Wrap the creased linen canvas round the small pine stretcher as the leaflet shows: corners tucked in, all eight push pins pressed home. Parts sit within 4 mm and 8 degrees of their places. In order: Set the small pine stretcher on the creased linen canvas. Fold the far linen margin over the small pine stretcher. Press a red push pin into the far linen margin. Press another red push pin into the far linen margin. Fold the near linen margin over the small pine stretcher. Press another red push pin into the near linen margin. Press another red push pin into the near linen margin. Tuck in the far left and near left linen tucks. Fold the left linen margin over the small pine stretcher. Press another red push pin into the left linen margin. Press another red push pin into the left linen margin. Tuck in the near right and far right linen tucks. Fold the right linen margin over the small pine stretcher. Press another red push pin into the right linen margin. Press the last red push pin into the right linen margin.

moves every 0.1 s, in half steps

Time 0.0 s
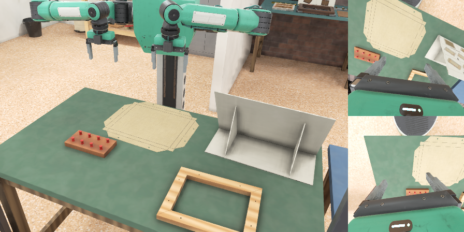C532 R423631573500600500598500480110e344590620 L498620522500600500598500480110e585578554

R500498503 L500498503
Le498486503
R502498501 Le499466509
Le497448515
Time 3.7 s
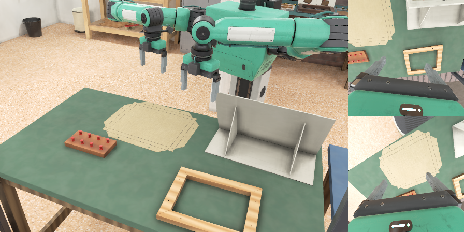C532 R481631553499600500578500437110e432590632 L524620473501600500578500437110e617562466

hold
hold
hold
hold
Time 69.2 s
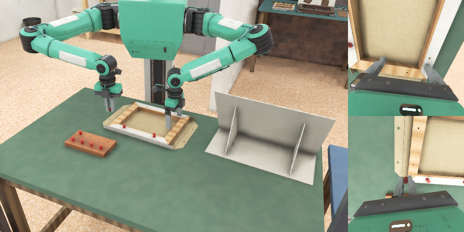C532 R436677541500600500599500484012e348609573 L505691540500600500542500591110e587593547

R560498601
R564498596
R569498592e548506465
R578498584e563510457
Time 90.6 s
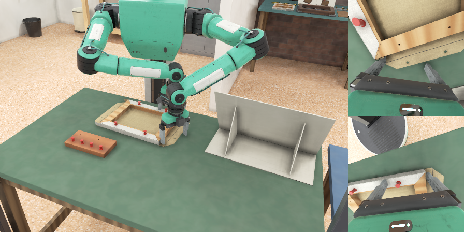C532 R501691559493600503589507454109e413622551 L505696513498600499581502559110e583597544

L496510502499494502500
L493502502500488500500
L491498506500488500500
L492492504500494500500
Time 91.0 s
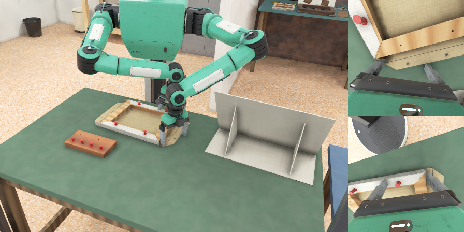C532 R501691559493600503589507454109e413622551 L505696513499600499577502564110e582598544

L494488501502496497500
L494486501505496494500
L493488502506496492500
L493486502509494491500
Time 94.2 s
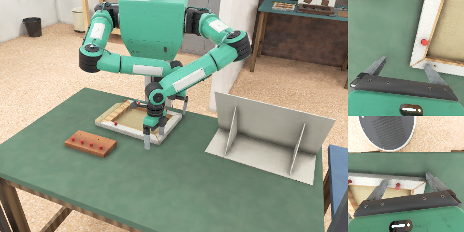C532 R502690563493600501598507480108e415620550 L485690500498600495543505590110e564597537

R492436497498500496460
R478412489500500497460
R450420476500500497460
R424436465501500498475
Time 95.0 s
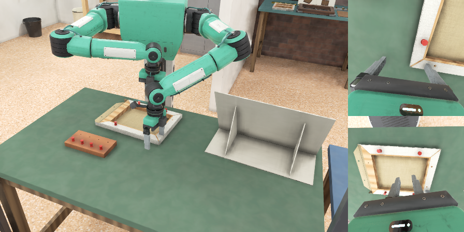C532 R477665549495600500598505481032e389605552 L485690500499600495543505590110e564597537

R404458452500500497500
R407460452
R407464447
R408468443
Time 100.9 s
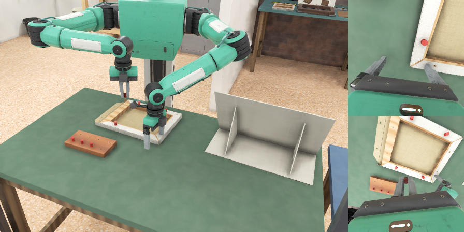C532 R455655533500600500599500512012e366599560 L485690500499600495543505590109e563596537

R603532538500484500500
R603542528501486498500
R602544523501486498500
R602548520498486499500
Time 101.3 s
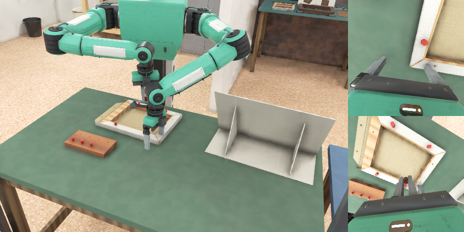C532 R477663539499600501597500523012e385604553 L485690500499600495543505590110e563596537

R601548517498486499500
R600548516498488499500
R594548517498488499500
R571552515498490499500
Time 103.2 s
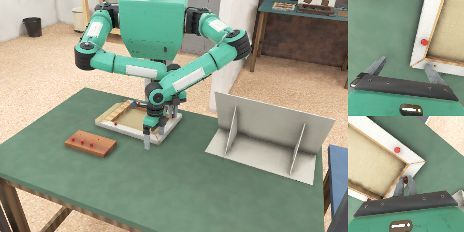C532 R504687543500600500594500535012e412618550 L485690500498600495543505590110e563596537

R499510502
R499510502
R499508502
hold
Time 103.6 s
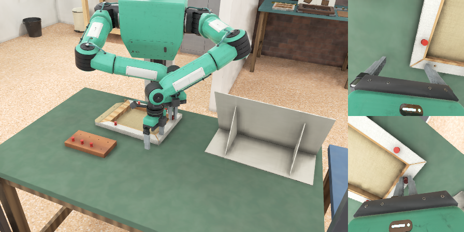C532 R504688543500600500594500535012e412618550 L485690500499600495543505590110e563596537

hold
R499510502
R499514502
R499518502
R499520502
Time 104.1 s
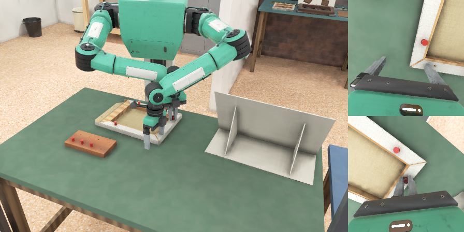C532 R504689543500600500594500535012e412619550 L485690500499600495543505590110e563596537

hold
hold
R499506502
R499498502500500500520
hold
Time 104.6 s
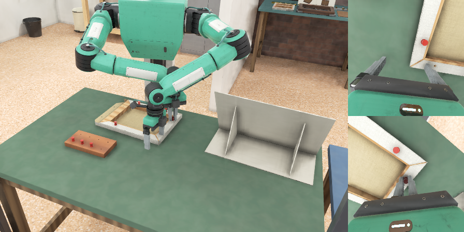C532 R504689543500600500594500535018e412619550 L485690500499600495543505590110e563596537

hold
R498496503
R498494503 L499502502
R499480502 L499490502
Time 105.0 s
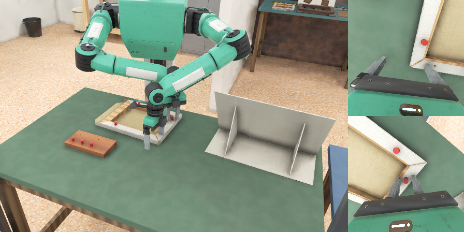C532 R504689543500600500594500535032e412619550 L485690500498600495543505590110e563596537

R496464499 L500470503
R480444497500502500500 L509438509
R457434498500504500500 L523416519499504502500
R428444494500508500500 L549428535501514498500
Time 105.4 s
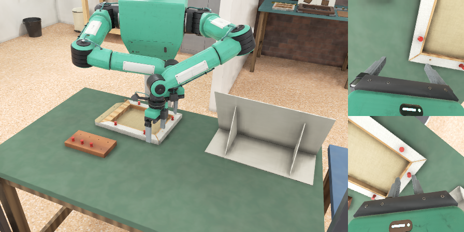C532 R501681542500600500594500534032e407613549 L486682501498600494543506590110e568590539

R404462492500512500500 L572450550502522497500
R392474488500514500500 L586468558504524498500
R388476488500514500500 L591474562504524498500
R389476489502514501500 L595478564505526496500e586486552
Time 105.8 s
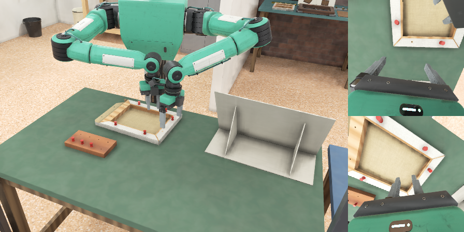C532 R479673540501600500597500525032e386609552 L504672513498600496558504582110e587585548

R391476490502514501500 L591480562504526495500e580486556
R390476484500514500500 L590480560505524496500e580492560
R389480479499514502500 L586480558505522496500
R394484472499514502500 L566484545504518498500
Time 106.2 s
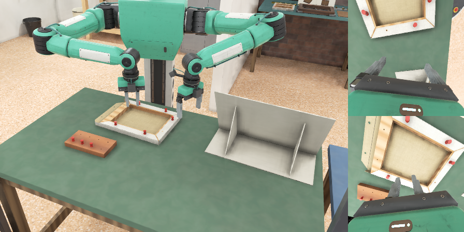C532 R457668536500600500599500515032e366605560 L522667525499600499571501571110e604583561

R395488463502514501500 L545490530502512497500
R400494450502516501500 L521496515502506497500
R410502437500518500500 L504498505501502498500
R425512423499518502500
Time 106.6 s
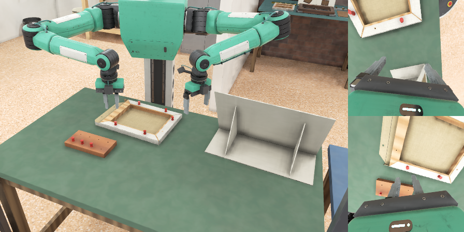C532 R439667528500600500600500505032e353604569 L528666528500600500575500566110e609584566

R441520415499518502500
R458526405499516502500
R470532402500514500500
R477534402500514500500
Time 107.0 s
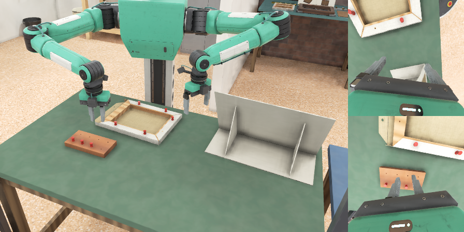C532 R427672506500600501600500492032e356607567 L528666528500600500575500566110e609584566

R478536405499514502500e554516467
R485538429497510500500e543512475
R490540456497506500500e532518484
R496536482
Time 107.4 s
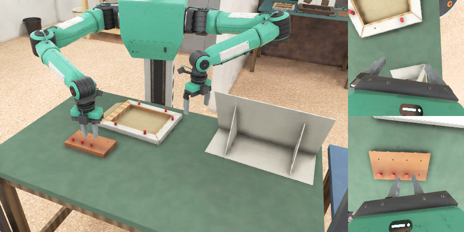C532 R423679491500600501599500484032e364611562 L528667528500600500575500566110e609584566

R499526494
R500514503
R500504503
hold
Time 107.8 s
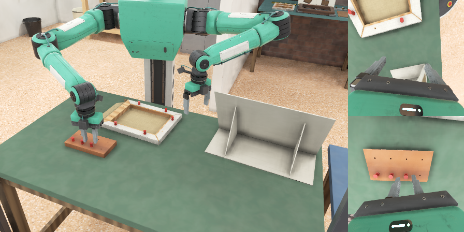C532 R423684490500600500599500484032e365613562 L528666528500600500575500566110e609584566

hold
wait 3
R499506502
R499514502
R499524502
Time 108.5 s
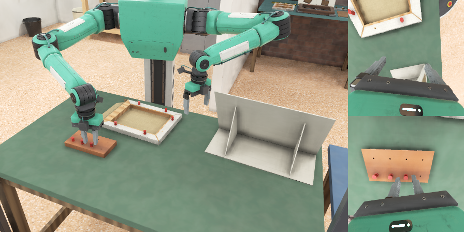C532 R423685489500600500599500484032e365613562 L528666528500600500575500566110e609584566

R500526503
R499518504
R498508503
hold
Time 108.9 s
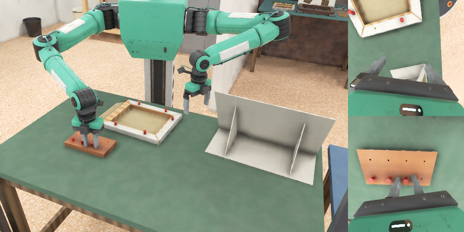C532 R423690490500600500599500484032e366615562 L528666528500600500575500566110e609584566

hold
R499498502500500500468
hold
hold
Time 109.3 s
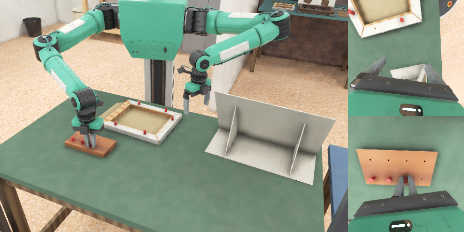C532 R423690490500600500599500484012e366616562 L528666528500600500575500566110e609584566

hold
R500494503
R500482503
R502464501
R512444507500498500500
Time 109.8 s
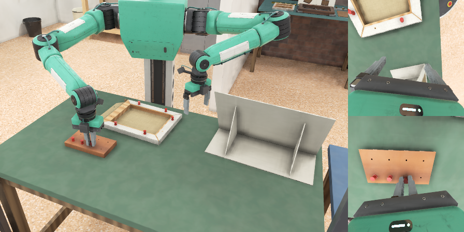C532 R424686490500600500599500484012e365614562 L528666528500600500575500566110e609584566

R531434515500494500500
R562450528500488500500 L500498503
R586476538500482500500
R600494543500478500500
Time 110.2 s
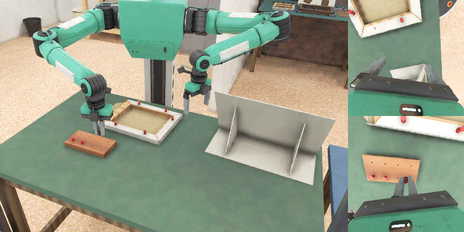C532 R432677493500600500599500490012e368610560 L528666528500600500575500566110e609584566

R604496544500476500500
R603496545500478500500
R603496545501478498500
R603496545501478498500
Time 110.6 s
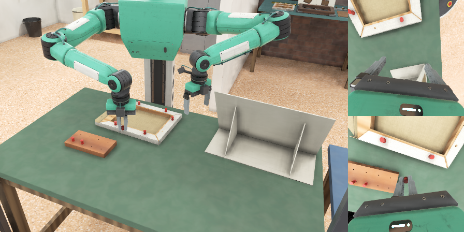C532 R457676503499600500600501508012e379610555 L528666528500600500575500566110e609584566

R603496545501478498500
R603496545498478499500
R601496544498478499500
R599498545500478500500
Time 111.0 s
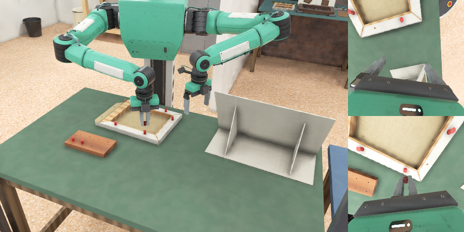C532 R476676511500600500598500522012e393610551 L528666528500600500575500566110e609584566

R591502542500480500500
R566518531498486499500
R537530517500492497500
R515534511
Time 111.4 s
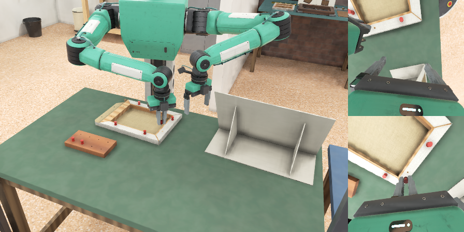C532 R493680519500600500594500534012e405613549 L528666528500600500575500566110e609584566

R502526504
R499514502500500500500
R499502502
hold
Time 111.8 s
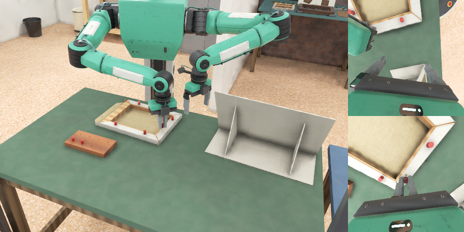C532 R493684519500600500594500535012e406615550 L528666528500600500575500566110e609584566

hold
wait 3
R496498502
hold
hold
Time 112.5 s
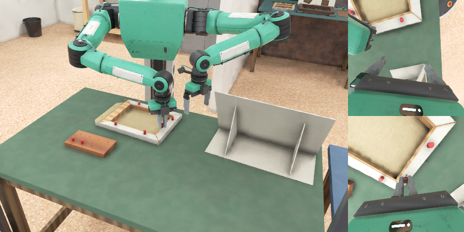C532 R493683519500600500594500535012e405615550 L528666528500600500575500566110e609584566

hold
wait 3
R500504503
R502508501
R500512503
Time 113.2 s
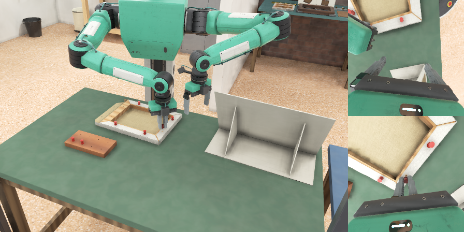C532 R493685519500600500594500535012e406615550 L528666528500600500575500566110e609584566

R499510502
R498510503
R499510502
R499514502
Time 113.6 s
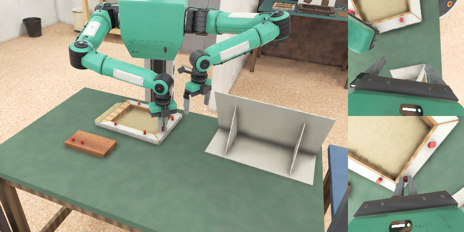C532 R494687519500600500594500535012e406617550 L528666528500600500575500566110e609584566

R499514502
R498512503
hold
hold
R498500503
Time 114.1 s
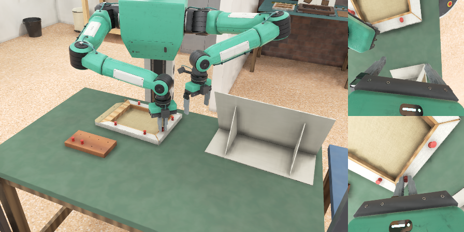C532 R494687519500600500594500535012e406617550 L528666528500600500575500566110e609584566

R499490502
R499480502
R498472503
R498478503
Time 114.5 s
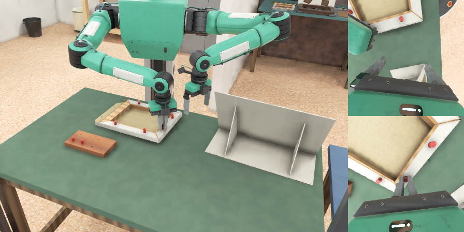C532 R493684519500600500594500535012e406615550 L528666528500600500575500566110e609584566

hold
hold
R499496502
hold
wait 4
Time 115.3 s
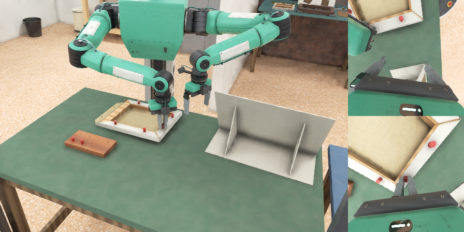C532 R494683519500600500594500535012e406615550 L528666528500600500575500566110e609584566

R500490500
R498482499
R498488499
R499502502
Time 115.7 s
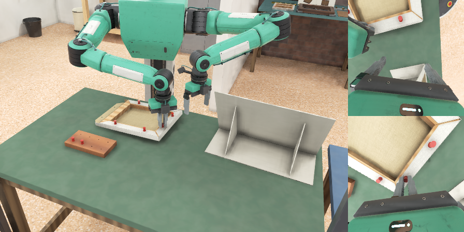C532 R494682518500600500594500535012e406614550 L528666528500600500575500566110e609584566

R499510502
R498510503
R498508503
R498508503
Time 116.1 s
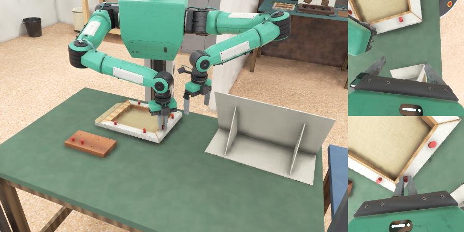C532 R494684518500600500594500535012e406615550 L528666528500600500575500566110e609584566

hold
hold
hold
R499502502
R499506502
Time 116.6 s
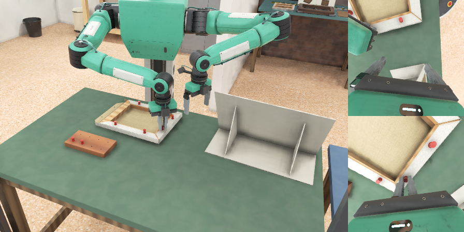C532 R494685518500600500594500535012e406616550 L528666528500600500575500566110e609584566

R498510503
R498508503
R498506503
hold
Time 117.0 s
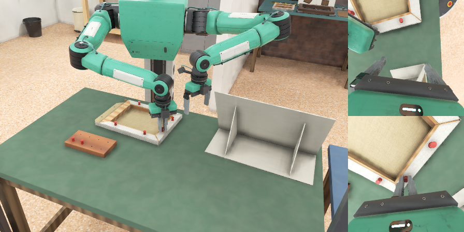C532 R494687518500600500594500535012e406617550 L528666528500600500575500566110e609584566

hold
R499500502
R499498502
R499498502500500500520
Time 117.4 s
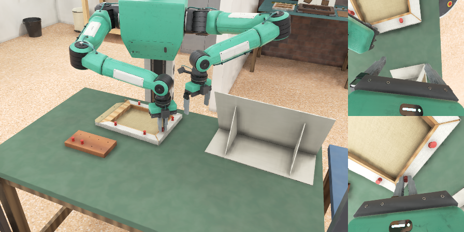C532 R494687518500600500594500535012e406617550 L528666528500600500575500566110e609584566

hold
hold
R498496503
R498494503
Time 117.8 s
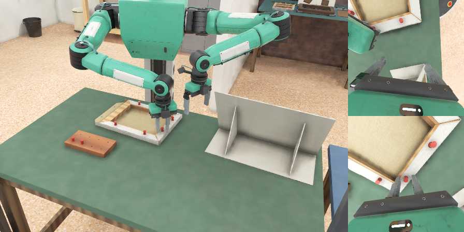C532 R494687518500600500594500535032e406617550 L528666528500600500575500566110e609584566

R499480502
R496464502500500500540
R485444504498502499540
R467436508498508499540
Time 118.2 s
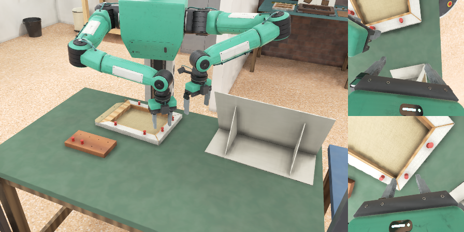C532 R493681519500600500594500535065e405613550 L528666528500600500575500566110e609584566

R435452512500516497540
R407478516499524494526 L495498504
R391492517500528493500 L483498510
R388496518500528493500 L467496518
